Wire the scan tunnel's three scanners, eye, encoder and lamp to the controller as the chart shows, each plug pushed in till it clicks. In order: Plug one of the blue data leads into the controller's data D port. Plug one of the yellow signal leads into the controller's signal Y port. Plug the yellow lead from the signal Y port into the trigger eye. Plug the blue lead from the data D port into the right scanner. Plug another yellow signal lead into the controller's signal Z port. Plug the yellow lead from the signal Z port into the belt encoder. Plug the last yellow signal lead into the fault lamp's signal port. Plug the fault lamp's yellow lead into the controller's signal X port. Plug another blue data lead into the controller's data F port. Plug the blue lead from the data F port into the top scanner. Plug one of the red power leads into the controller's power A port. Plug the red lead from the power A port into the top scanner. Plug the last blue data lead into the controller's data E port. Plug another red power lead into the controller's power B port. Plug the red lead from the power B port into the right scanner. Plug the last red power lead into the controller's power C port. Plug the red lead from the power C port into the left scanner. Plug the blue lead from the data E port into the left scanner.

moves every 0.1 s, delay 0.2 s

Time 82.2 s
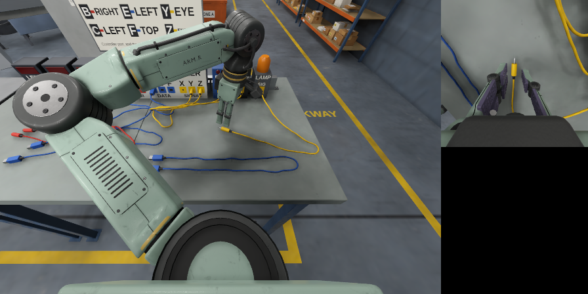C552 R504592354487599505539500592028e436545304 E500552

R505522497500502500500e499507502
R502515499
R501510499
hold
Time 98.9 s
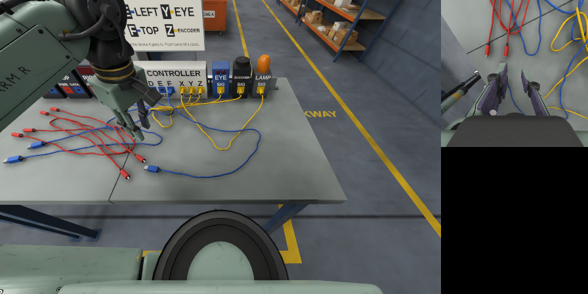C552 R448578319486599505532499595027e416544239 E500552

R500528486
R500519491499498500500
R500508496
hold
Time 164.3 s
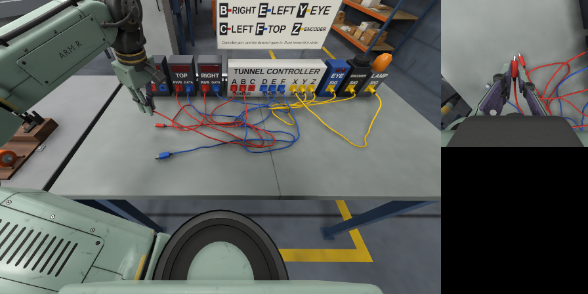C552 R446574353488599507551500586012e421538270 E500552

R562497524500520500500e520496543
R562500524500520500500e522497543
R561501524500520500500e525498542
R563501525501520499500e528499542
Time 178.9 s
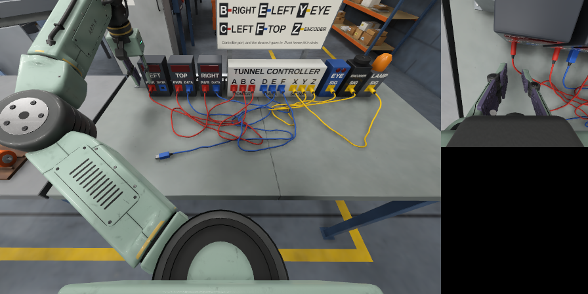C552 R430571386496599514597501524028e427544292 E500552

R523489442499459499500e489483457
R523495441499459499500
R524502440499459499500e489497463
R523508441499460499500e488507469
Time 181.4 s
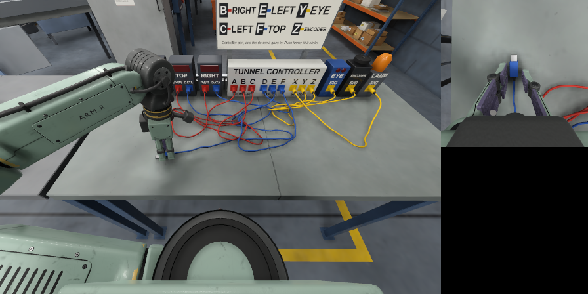C552 R457601325487599495472501596028e415545253 E500552

hold
hold
R500500500500500500472
hold
hold
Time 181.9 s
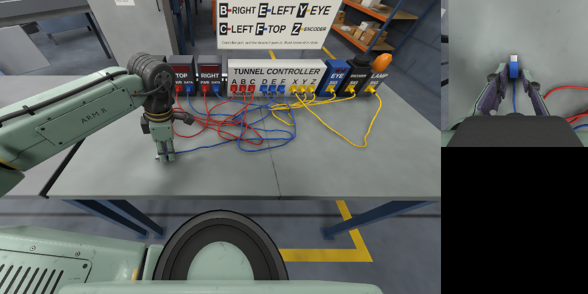C552 R457602325487599496472501596027e415545253 E500552

hold
hold
hold
hold
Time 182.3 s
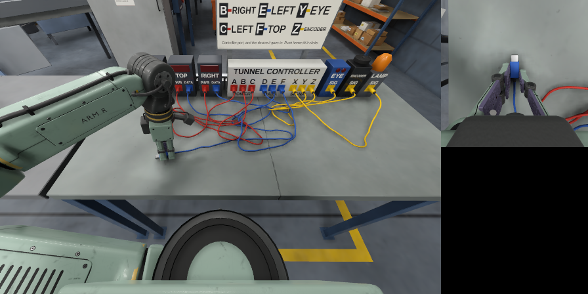C552 R457602325487599496472501596016e415545253 E500552

hold
R500493500
R500480500e504489497
R500465500500504500500
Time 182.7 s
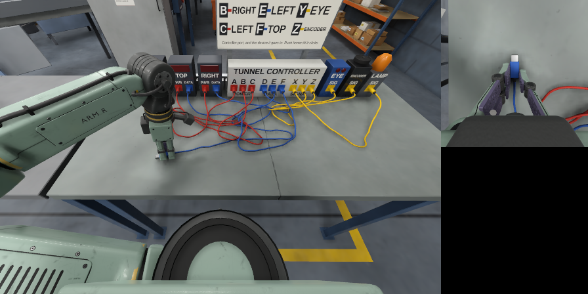C552 R457601325487599496472501596016e415545253 E500552

R500453500500510500500
R497450507500519500500
R493454520500528500500
R489465536500536500500e501502528
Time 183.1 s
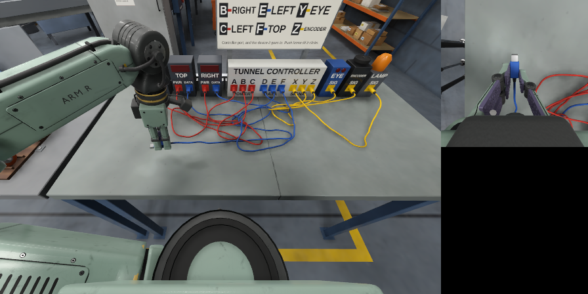C552 R457584326487599498485500599016e417540252 E500552

R485479547500540501500e501508536
R483491554500542501500e501513539
R483499556500542501500e505506533
R482502557501542500500e507502530
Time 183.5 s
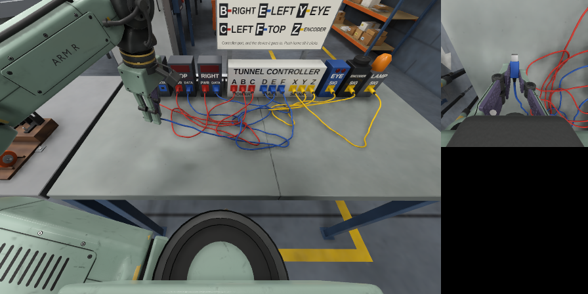C552 R451573343488599504538501593016e418542266 E500552

R482504556502542500500e506509532
R482508556502542500500e505518536
R482513555501541501500e508519537
R483519554501540501500e510519536
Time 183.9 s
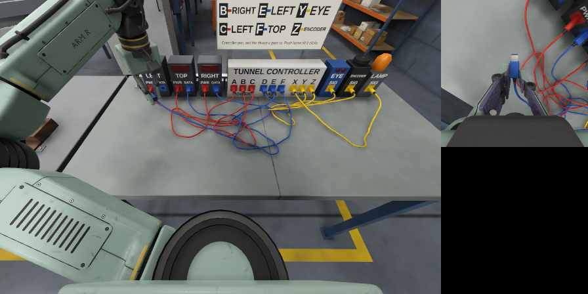C552 R444575366494599510583500556016e421546279 E500552

R485525551502537501500e511519535
R488529542502529501500e509519527
R492530531501519501500
R496527520501510501500
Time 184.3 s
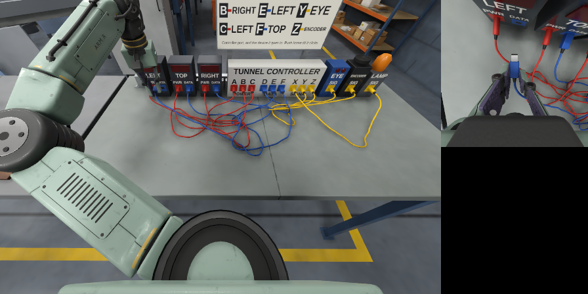C552 R438584385500599513600499509016e425553294 E500552

R498521512501504501500
R499512507
R500505505
R500501504
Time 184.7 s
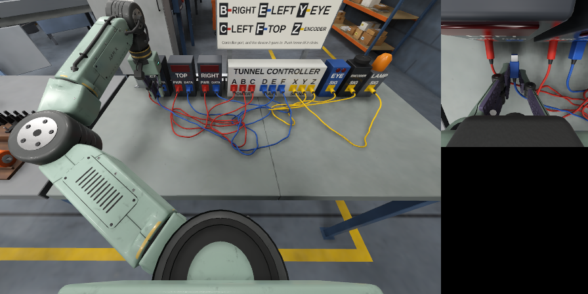C552 R437592391500599513600500500016e426558298 E500552

R500500502
hold
hold
R500500504
R500500509
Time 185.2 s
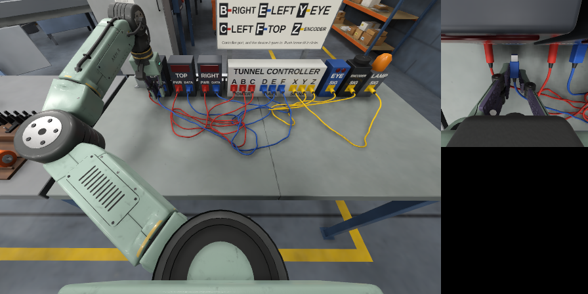C552 R437592393500599514600500500016e427558298 E500552

R500501511
R500501510
R500500511
R500499513501500500500
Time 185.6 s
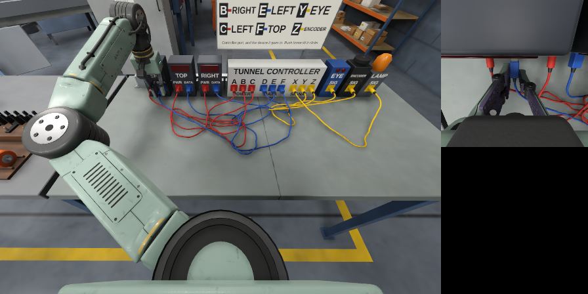C552 R437593396500599513600500500016e429558302 E500552

R501500513503500500500
R500500513506500500500e500498501
R500500512507500500500
R500500509
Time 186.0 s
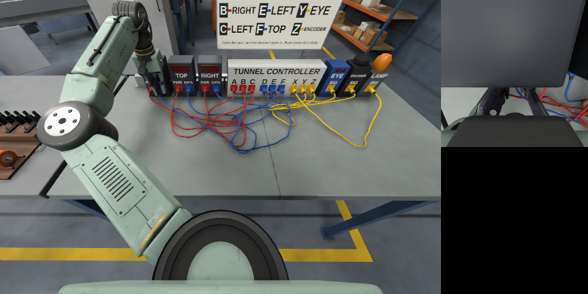C552 R437593400500599514600500500016e431558305 E500552

R500499506503500501500
R501499503501500501500
R501499501500500500500
R501499499499500500500
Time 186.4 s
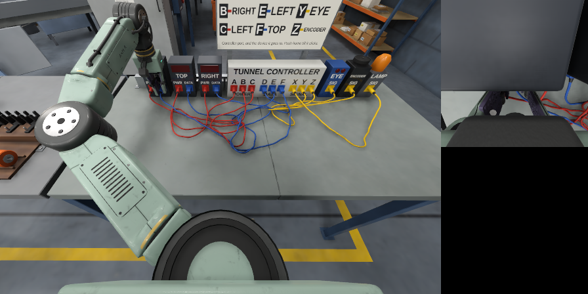C552 R437593400500599515600500500016e431558305 E500552

hold
hold
R500500499500501499511
hold
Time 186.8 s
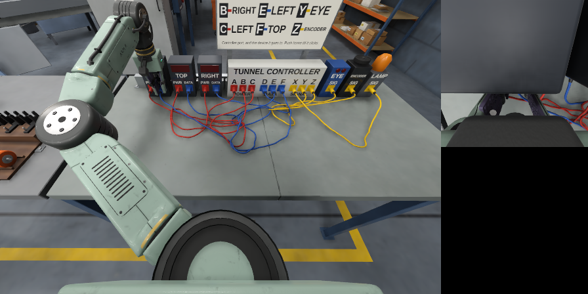C552 R437593400500599514600500500016e432557305 E500552

hold
hold
R500498499
R501487496
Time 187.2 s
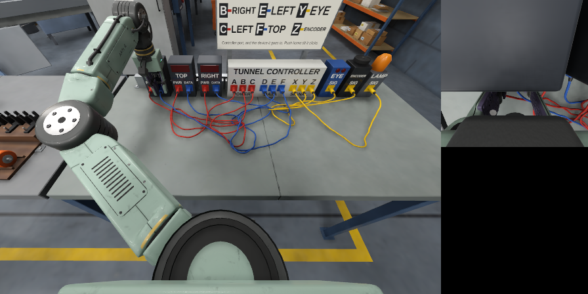C552 R437593400501599514600500500027e431558304 E500552

R504473492
R515460490
R529454492e511474502
R547461496e515476506
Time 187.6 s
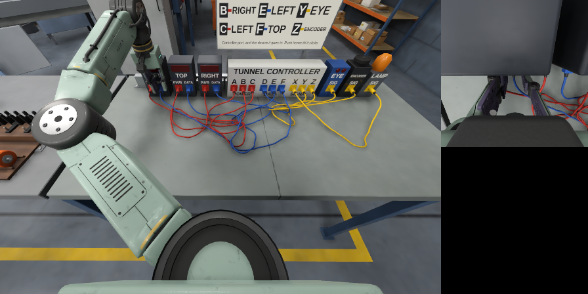C552 R438586397500599514600500500027e432554304 E500552

R558475498e516483510
R566489499e516491513
R567498499e517495516
R564508499e516500517
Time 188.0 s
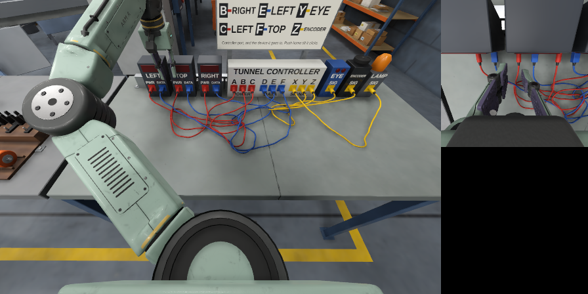C552 R458572396500599514600500500027e438546307 E500552

R561515499e515504517
R552520499e512507514
R541522499
R527518500
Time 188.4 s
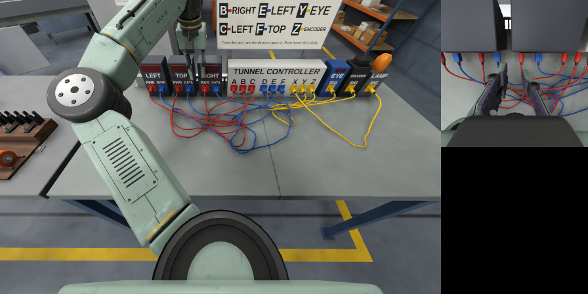C552 R484575395500599514600500500027e444547313 E500552

R517513500
R508507500500500500500
hold
hold
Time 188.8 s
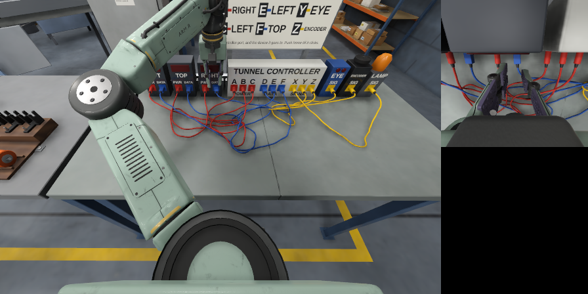C552 R495582395500599514600500500027e446549316 E500552

hold
R501509507500499500500
R501518514
R501524513500499500500
R500522506e498509502
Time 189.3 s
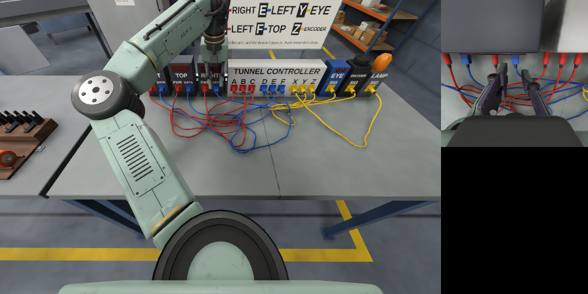C552 R495584397500599514600500501027e447551318 E500552

R500516501e497505500
R500510500
hold
hold
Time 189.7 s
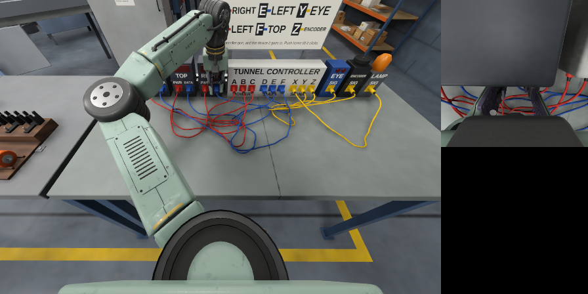C552 R495592400500599514600500501027e447554318 E500552

hold
R500500500500500500473
hold
hold
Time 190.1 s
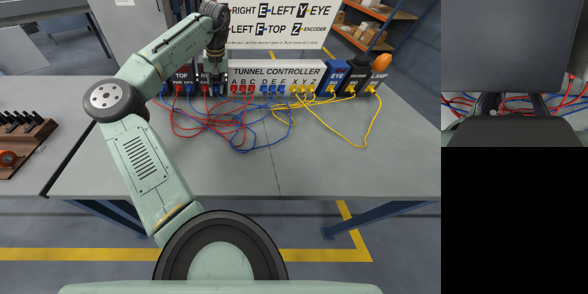C552 R495593399500599514600500501026e446555318 E500552

hold
hold
hold
hold
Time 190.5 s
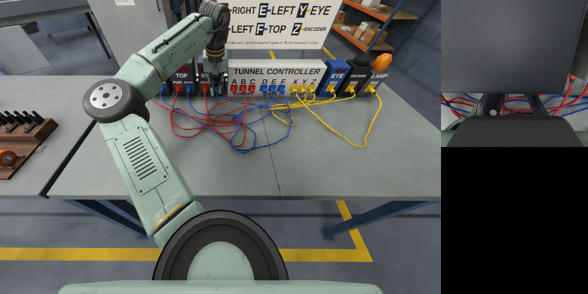C552 R495593400500599514600500501016e446555318 E500552

hold
hold
R499500499
R499500502501502499500
R499500506504502499500
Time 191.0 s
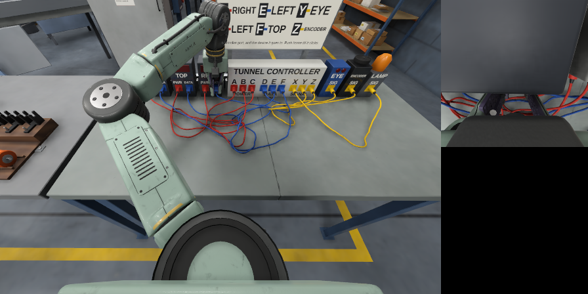C552 R495593400499599514600500502016e446555318 E500552

R500500509505501500500
R500500509505500500500
R500499507503500500500
R500499504501500500500
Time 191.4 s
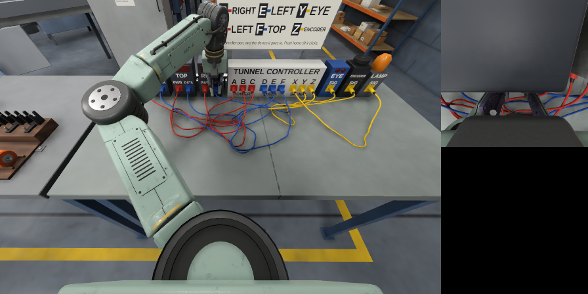C552 R495593400500599516600500500016e446555318 E500552

R500499501500500500500
R500500499499500500500
R500500498
hold
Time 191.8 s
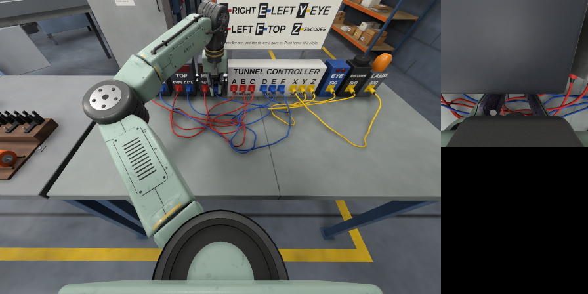C552 R495593400500599515600500500016e446555318 E500552

hold
R500500499499500500511
hold
hold
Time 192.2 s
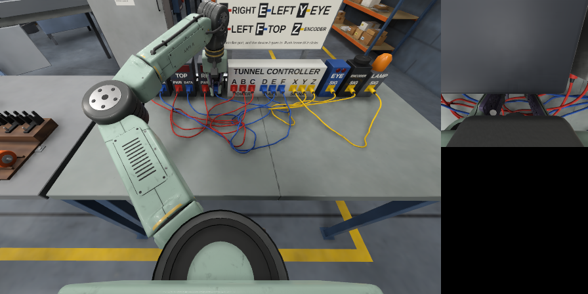C552 R495593400500599515600500500016e446555318 E500552

hold
R499498499
R500489496
R500477491e499486495
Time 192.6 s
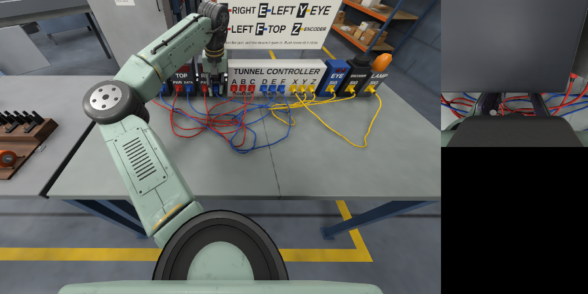C552 R495593399500599514600500500027e446555318 E500552

R500465482e497480491
R500457473e493477485
R500457466e491478482
R500458462e489479480
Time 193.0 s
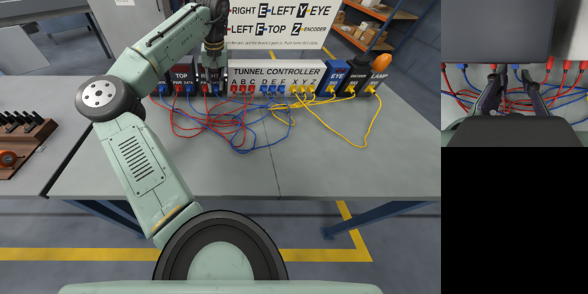C552 R494583394500599514600500500027e444549314 E500552

R499465464e491482482
R499471469
R500479477
R500485484
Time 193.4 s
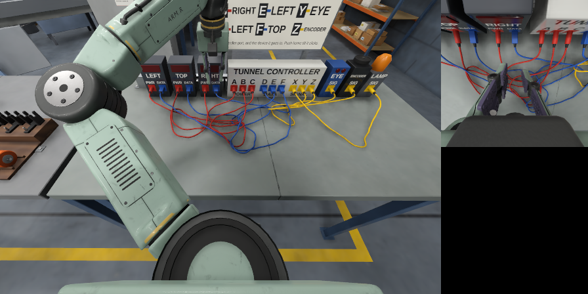C552 R494567380500599515600500500027e440541306 E500552

R500492491
hold
hold
hold
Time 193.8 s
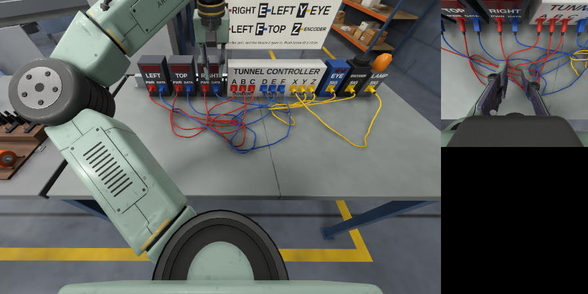C552 R494561374500599514600500500027e439539304 E500552

hold
hold
hold
hold
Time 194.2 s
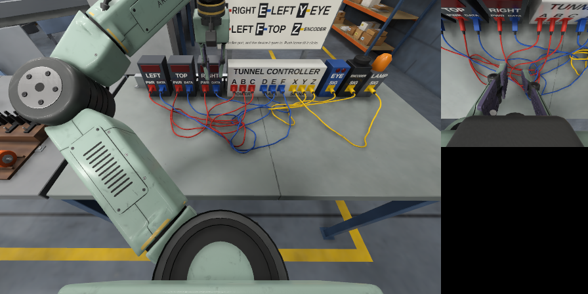C552 R494561374500599514600500500027e439539304 E500552

hold
hold
hold
hold
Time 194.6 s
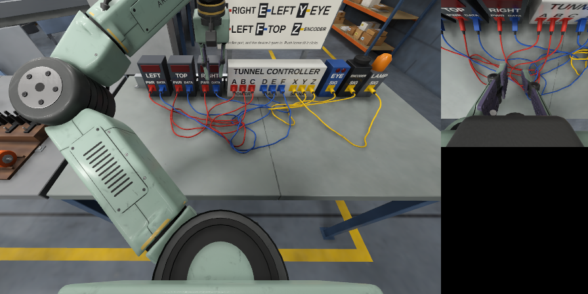C552 R494561374500599514600500500027e439539305 E500552

hold
hold
hold
hold
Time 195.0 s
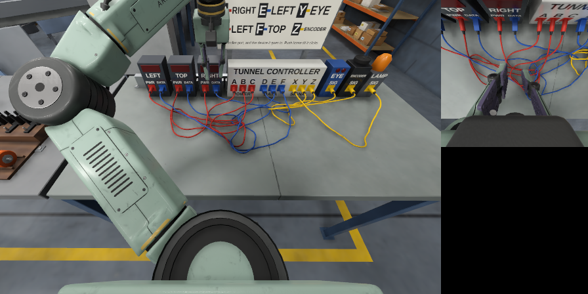C552 R494561374500599514600500500027e439539305 E500552

done
